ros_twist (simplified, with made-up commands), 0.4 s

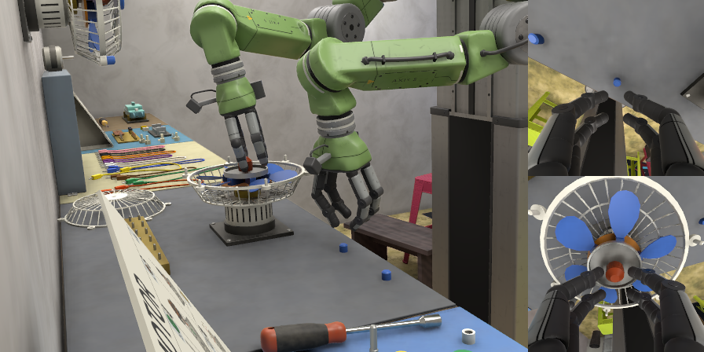R 376 -47 140, -20 6 -98, -33 -95 0, 33, tips 19 -24 147, 18 25 147, -18 24 146, -18 -24 146. L 267 125 56, -15 -8 -98, 50 -87 0, 21, tips 19 18 147, 18 -19 146, -18 -19 147, -18 19 146. Base. Camera 702 1013 355, -30 -93 -22, -94 32 -7

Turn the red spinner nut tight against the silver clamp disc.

right_twist: {linear: {x: 0.006, y: -0.034, z: 0.000}, angular: {x: 0.00, y: 0.01, z: 2.16}}
right_gripper: {position: 0.033}
right_thumb: {thumb_x: 0.000, thumb_y: 0.000, thumb_z: 0.000}
right_index: {index_x: 0.000, index_y: 0.000, index_z: 0.000}
right_middle: {middle_x: 0.000, middle_y: 0.000, middle_z: 0.000}
right_ring: {ring_x: 0.000, ring_y: 0.000, ring_z: 0.000}
left_twist: {linear: {x: 0.000, y: 0.000, z: 0.000}, angular: {x: 0.00, y: 0.00, z: 0.00}}
left_gripper: {position: 0.021}
left_thumb: {thumb_x: 0.000, thumb_y: 0.000, thumb_z: 0.000}
left_index: {index_x: 0.000, index_y: 0.000, index_z: 0.000}
left_middle: {middle_x: 0.000, middle_y: 0.000, middle_z: 0.000}
left_ring: {ring_x: 0.000, ring_y: 0.000, ring_z: 0.000}
cmd_vel: {linear: {x: 0.000, y: 0.000}, angular: {z: 0.000}}
